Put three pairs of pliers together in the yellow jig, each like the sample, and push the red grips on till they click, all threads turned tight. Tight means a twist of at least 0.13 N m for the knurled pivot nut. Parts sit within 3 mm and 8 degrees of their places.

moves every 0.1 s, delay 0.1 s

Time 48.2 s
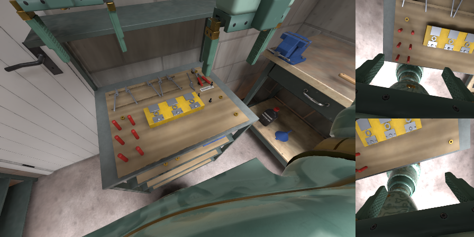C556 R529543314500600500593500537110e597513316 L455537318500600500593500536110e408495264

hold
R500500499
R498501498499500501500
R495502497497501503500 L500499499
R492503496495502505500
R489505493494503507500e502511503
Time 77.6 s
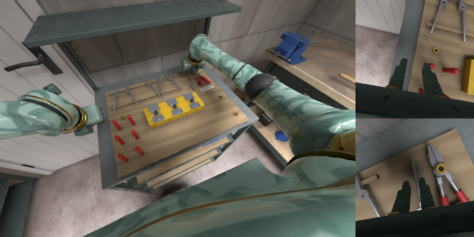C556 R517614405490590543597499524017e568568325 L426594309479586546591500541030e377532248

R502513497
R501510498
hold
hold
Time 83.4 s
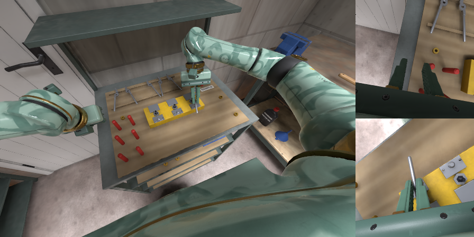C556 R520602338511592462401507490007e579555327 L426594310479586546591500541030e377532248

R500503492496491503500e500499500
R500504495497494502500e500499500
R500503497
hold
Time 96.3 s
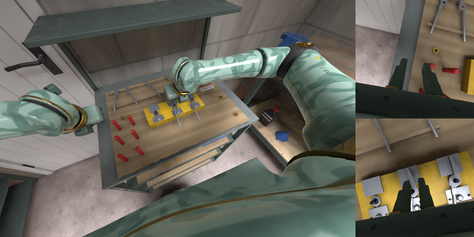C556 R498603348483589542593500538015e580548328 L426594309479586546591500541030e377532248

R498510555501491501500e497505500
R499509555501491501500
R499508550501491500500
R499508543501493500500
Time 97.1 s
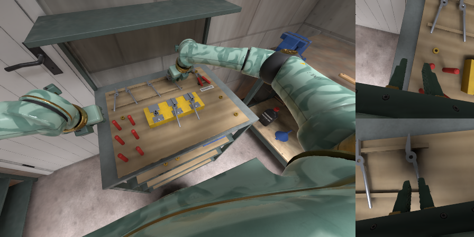C556 R497610386475589538582499557015e573553329 L426594309479586546591500541030e377532248

R500500500
hold
R501501499
R503508499
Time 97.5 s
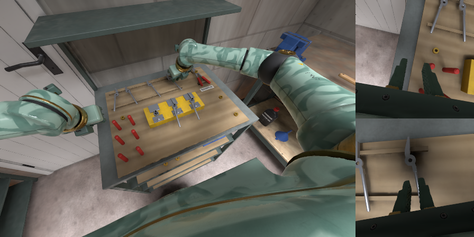C556 R496611387474589538582499557015e572553329 L426594310479586546591500541030e377532248

R504516499
R504518499
R502515499
R501508500500500501500
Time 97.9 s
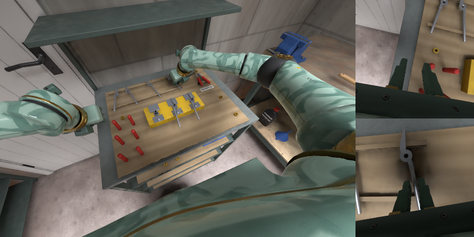C556 R498617387474589538582499557015e573556328 L426594309479586546591500541030e377532248

hold
hold
R500499499500500500485
hold
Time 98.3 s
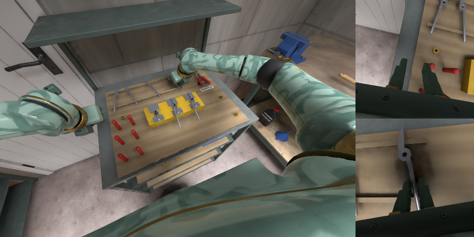C556 R498619387474589538582500557013e573557328 L426594310479586546591500541030e377532248

hold
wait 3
R502487497
R504474492
R511470479
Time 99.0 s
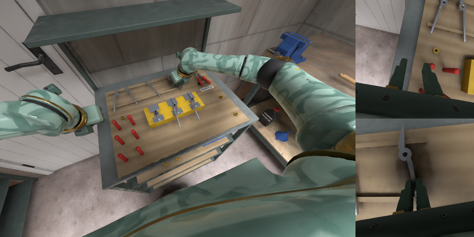C556 R498617386474589538582500557007e574556328 L426594309479586546591500541030e377532248

R520475466
R525482458e539486489
R526486455499500500500
R527490453
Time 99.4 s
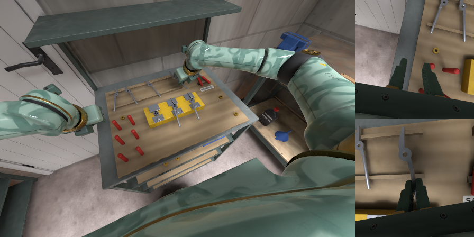C556 R505606375473588539582500557007e586550325 L426594310480586546591500541030e376532248

R527492453
R527496453
R527499454
R525502459
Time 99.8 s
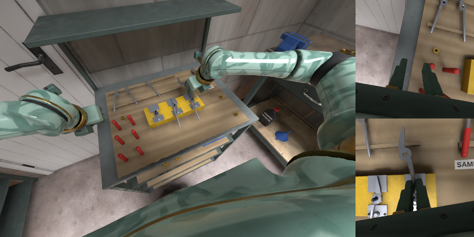C556 R516603356473588539582500557007e602547317 L426594310480586546591500541030e377532248

R521504465
R514507475
R508508484
R504505493
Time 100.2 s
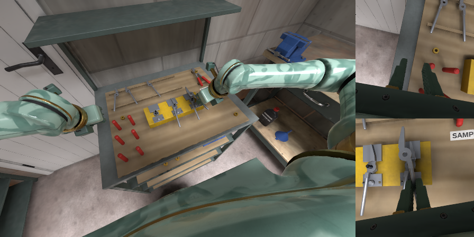C556 R525604341473588538582500557007e611547310 L426594310479586546591500541030e376532248

R502502497
hold
hold
R501503500501500500500
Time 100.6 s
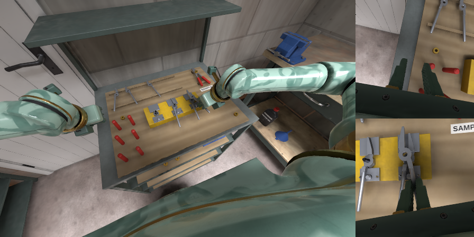C556 R526606339473589538582500557007e612547309 L426594310479586546591500541030e377532248

R501506500502500500500
R501508499
R501507499
R500508500
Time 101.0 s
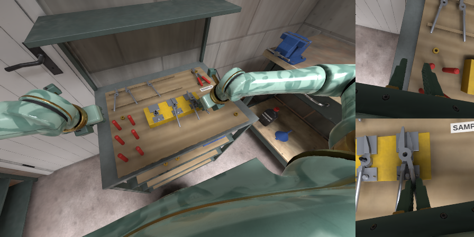C556 R527608339473588540582499557007e612548308 L426594310479586546591500541030e377532248

R500508500
R500505499
hold
hold
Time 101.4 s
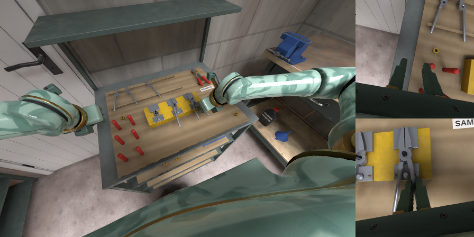C556 R527611339473588540582499557007e612550308 L426594310479586546591500541030e377532248

R500500500500500500511
hold
hold
hold
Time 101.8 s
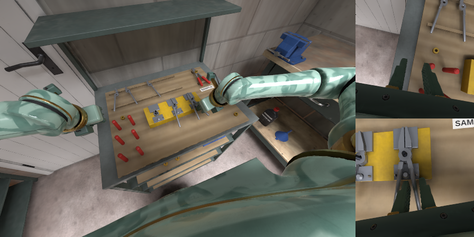C556 R527611339473588540582499557018e612550308 L426594310479586546591500541030e377532248

R501493499 L499503508500501500485
R501481500 L497508522499503500500
R508476507500501500512 L496513537499505500500
R521479518500503500500 L495517547499506499500
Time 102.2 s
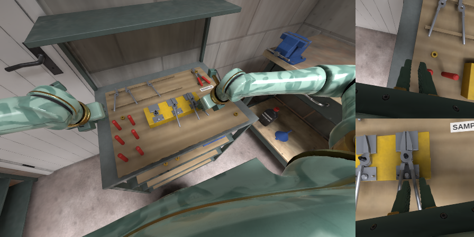C556 R527606340473588540582499557018e613548308 L425597316481587546592500539015e377534250

R532484527501504501500 L494519551499506499500
R537488531501505501500 L493518553499506500500
R538490533501505501500 L494517550499506500500
R538491533501505501500 L495516545500506499500
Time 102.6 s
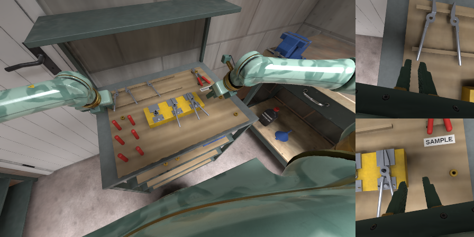C556 R540600351475587542586499552030e620543301 L422605337485588544595501531015e383540258

R538490533501505500500 L496512537500505499500e517509517
R538490532501505500500 L496509527500504500500
R535491529502504501500 L498505516
R531492525502504500500 L499502506501501500500
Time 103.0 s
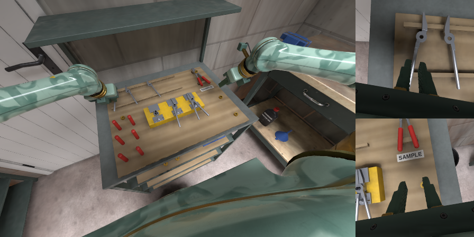C556 R556597365478587544589499546030e624541295 L420610351489589544597500525015e391545266

R524493520501503500500
R518495515501503500500 L500499500
R511497510
R505499504
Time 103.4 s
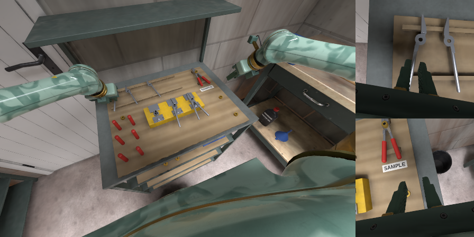C556 R566595373479586546591499542030e625540293 L420610352489589545597500524015e392545267

R501499500
hold
hold
hold
L499507500500499500500
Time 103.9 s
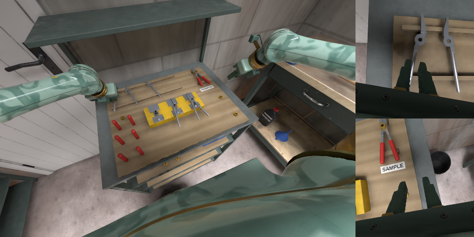C556 R567595374479586547591499542030e625540293 L421610352489589545597500524015e392545267

L498513500
L499515499500499500500
L499512499
L500507499
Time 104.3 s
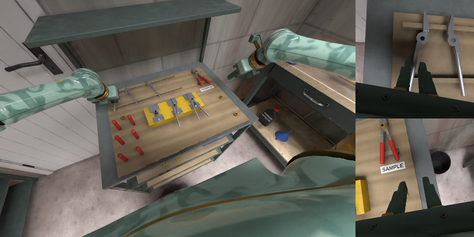C556 R567595374480586547591499542030e625540293 L420615352489589544597500525015e392548267

hold
hold
L500500500500500500485
hold
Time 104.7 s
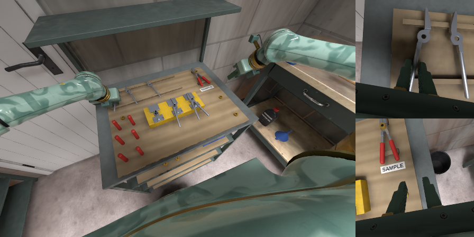C556 R567595374480586547591499542030e625540293 L420617352488589544597500526015e392549267

hold
hold
L500499499
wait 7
L502485498
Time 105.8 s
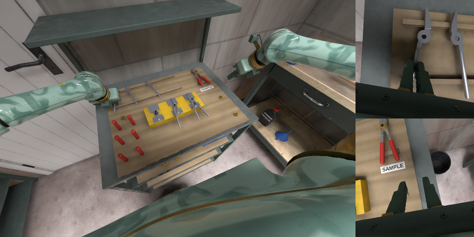C556 R567595374480586547591499542030e625540293 L420617352488589544597500526007e393549267

L507473495
L521471487
L535476479
L542479475e504481506
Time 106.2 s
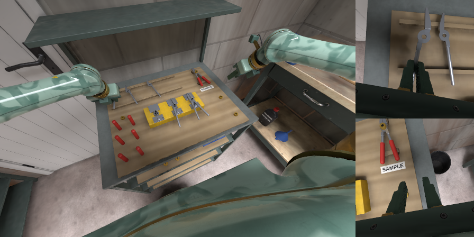C556 R567595374480586547591499542030e625540293 L426607349488589545597500526007e391545267

L544481473
L545486472
L545490472
L546497471
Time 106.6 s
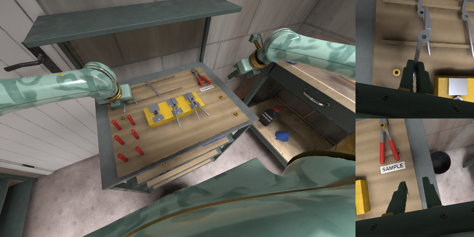C556 R567594374480586547591499542030e625540293 L444600337488589545597500526007e394537269

L547502472
L547505472
L545505472500501500500
L540504474
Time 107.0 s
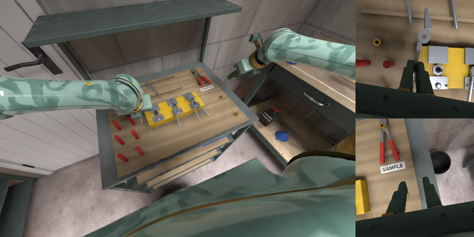C556 R567594374480586547591499542030e625540293 L464601326488589545597500526007e403535276

L535503478
L526503484
L518503489
L509501494
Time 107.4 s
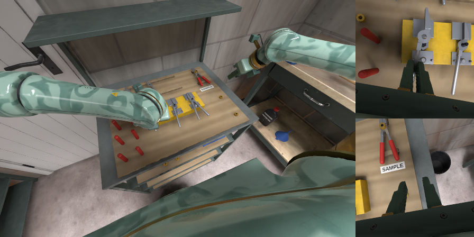C556 R567594374480586547591499542030e625540293 L477603318488589545597500525007e414534282

hold
hold
hold
L499504501
L499508501
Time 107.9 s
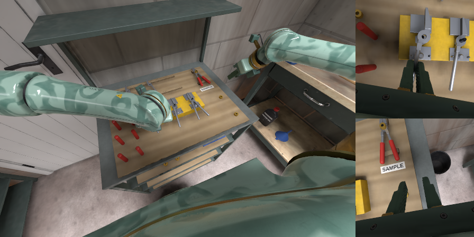C556 R567594374480586547591499542030e625540293 L478603317489589545597500525007e416534283

L499510501501500499500
L499509500
L499510499
L500510499
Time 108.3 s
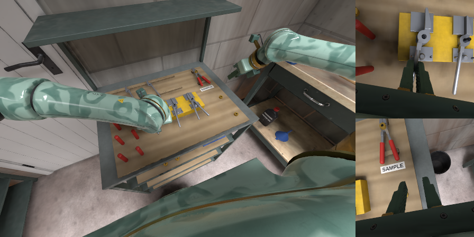C556 R567594374480586547591499542030e625540293 L478607317489589545597499525007e416537282

hold
hold
L500499500
hold
L500500500500500500511
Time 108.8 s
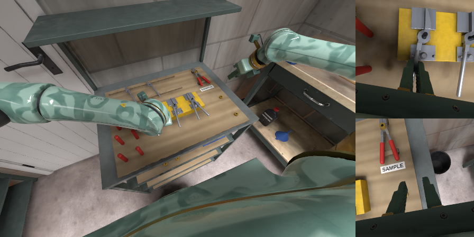C556 R567594374480586547591499542030e625540293 L478610317489588545597499525007e416539283

hold
L500497499
L499486501500499500500
L495475506500498500497
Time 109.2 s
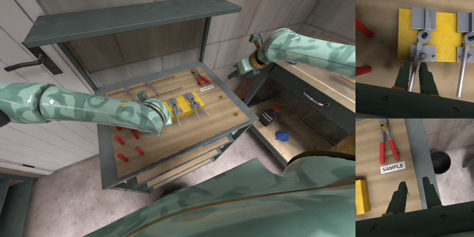C556 R567594374480586547591499542030e625540293 L478610317489589545597499525018e416539283

L484478518500496500500
L473489532500493500500
L466499539499491500500
L465504541500491500500
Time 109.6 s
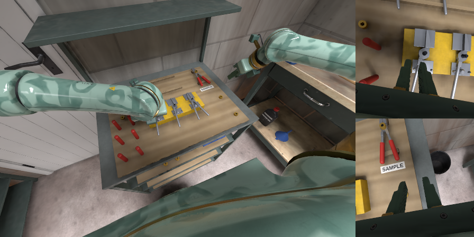C556 R567594374479586547591499542030e625540293 L472602325487589544595499531015e412534281

L466507541500491500500
L466508540500491500500
L466509540501491500500
L466509539501491500500
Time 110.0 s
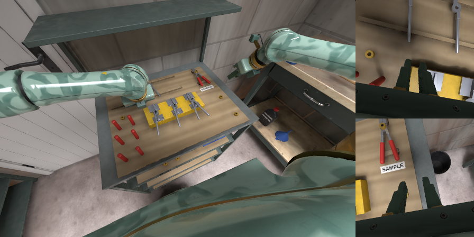C556 R567594374480586547591499542030e625540293 L457604342481589541590499543015e410538280

L470508535501492500500
L475507530501493500500
L481505522501495501500
L487504515501497501500
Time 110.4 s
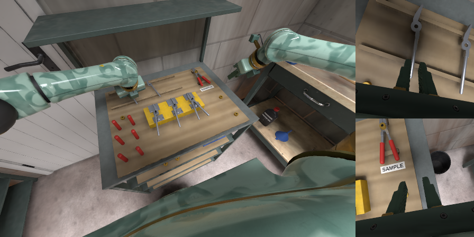C556 R567594374480586547591499542030e625540293 L444608357477589538584499554015e413543281

L494502508
hold
hold
hold
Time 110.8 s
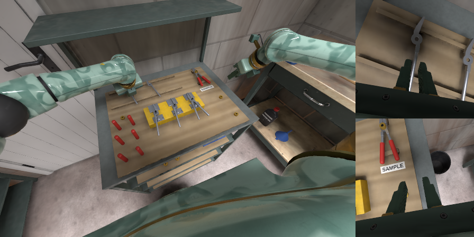C556 R567594374480586547591499542030e625540293 L441610361475589538583499556015e415545282

L500507500500499500500
L501515500
L501517499
L501513499
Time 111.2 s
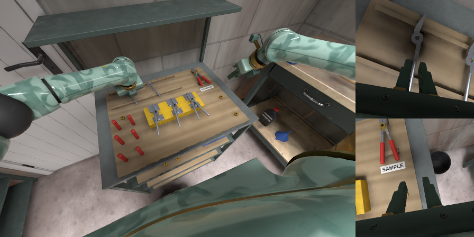C556 R567594374480586547591499542030e625540293 L441613361475589538582499557015e416547282

L501507499
hold
hold
L500500500500500500485
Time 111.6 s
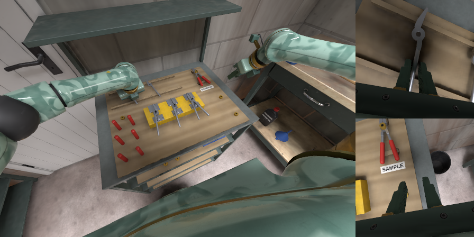C556 R567594374480586547591499542030e625540293 L441616361475589538582499557015e417549282

hold
hold
hold
L499499499
hold
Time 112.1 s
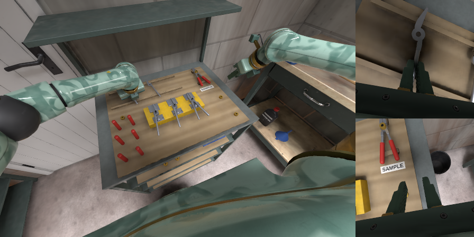C556 R567594374480586547591499542030e625540293 L441617361475589538582499557007e417549282

hold
hold
L503486497e498489501
L508474492e495481500
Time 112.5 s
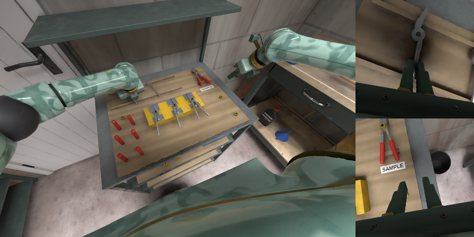C556 R567594374480586547591499542030e625540293 L441617361475589538582499557007e417549282

L520474481e495480500
L532482469e497483500
L538486463e502484502
L540487462e507483503
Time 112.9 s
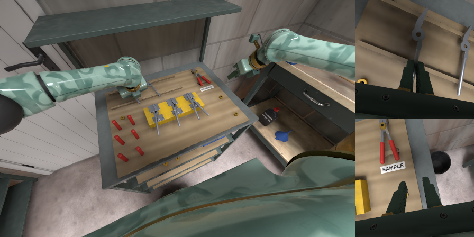C556 R567594374480586547591499542030e625540293 L449608354475589538582499557007e415542282

L541488461
L540488461
L540491461
L540496462
